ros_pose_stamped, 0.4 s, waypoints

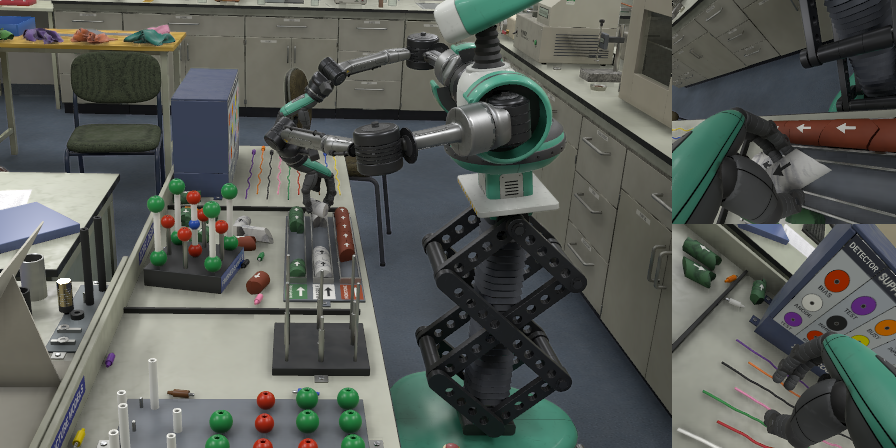R 504 -300 953, 0 0 -100, 100 -2 0, 28, tips 15 25 124, 24 68 126, 6 69 125, -9 41 66, -21 39 59. L 438 -5 871, 1 0 -100, 79 61 0, 32, tips 15 -22 124, 24 -69 126, 7 -69 126, -10 -43 56, -22 -42 51. Base. Camera 492 1932 1562, -5 -93 -36, -100 4 3
right_pose: {position: {x: 0.5037, y: -0.2998, z: 0.9525}, orientation: {x: 0.713, y: 0.701, z: 0.000, w: 0.001}}
right_gripper: {position: 0.0284}
right_thumb: {thumb_x: 0.0151, thumb_y: 0.0252, thumb_z: 0.1243}
right_index: {index_x: 0.0235, index_y: 0.0684, index_z: 0.1256}
right_middle: {middle_x: 0.0065, middle_y: 0.0686, middle_z: 0.1253}
right_ring: {ring_x: -0.0095, ring_y: 0.0407, ring_z: 0.0659}
right_little: {little_x: -0.0211, little_y: 0.0389, little_z: 0.0594}
left_pose: {position: {x: 0.4381, y: -0.0052, z: 0.8712}, orientation: {x: 0.442, y: 0.897, z: -0.001, w: 0.003}}
left_gripper: {position: 0.0318}
left_thumb: {thumb_x: 0.0148, thumb_y: -0.0224, thumb_z: 0.1242}
left_index: {index_x: 0.0238, index_y: -0.0692, index_z: 0.1256}
left_middle: {middle_x: 0.0066, middle_y: -0.0693, middle_z: 0.1256}
left_ring: {ring_x: -0.0101, ring_y: -0.0434, ring_z: 0.0557}
left_little: {little_x: -0.0218, little_y: -0.0416, little_z: 0.0510}
base: {forward: 0.0000, left: 0.0000, turn_left: 0.000}

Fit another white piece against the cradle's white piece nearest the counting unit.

right_pose: {position: {x: 0.5045, y: -0.3000, z: 0.9534}, orientation: {x: 0.713, y: 0.701, z: -0.001, w: 0.001}}
right_gripper: {position: 0.0281}
right_thumb: {thumb_x: 0.0151, thumb_y: 0.0253, thumb_z: 0.1245}
right_index: {index_x: 0.0237, index_y: 0.0684, index_z: 0.1258}
right_middle: {middle_x: 0.0068, middle_y: 0.0685, middle_z: 0.1255}
right_little: {little_x: -0.0205, little_y: 0.0390, little_z: 0.0588}
left_pose: {position: {x: 0.4305, y: 0.0051, z: 0.8692}, orientation: {x: 0.660, y: 0.751, z: -0.002, w: -0.002}}
left_gripper: {position: 0.0159}
left_thumb: {thumb_x: 0.0151, thumb_y: -0.0315, thumb_z: 0.1223}
left_index: {index_x: 0.0228, index_y: -0.0639, index_z: 0.1248}
left_middle: {middle_x: 0.0064, middle_y: -0.0649, middle_z: 0.1244}
left_ring: {ring_x: -0.0102, ring_y: -0.0437, ring_z: 0.0554}
left_little: {little_x: -0.0210, little_y: -0.0406, little_z: 0.0524}
base: {forward: 0.0000, left: 0.0002, turn_left: 0.000}
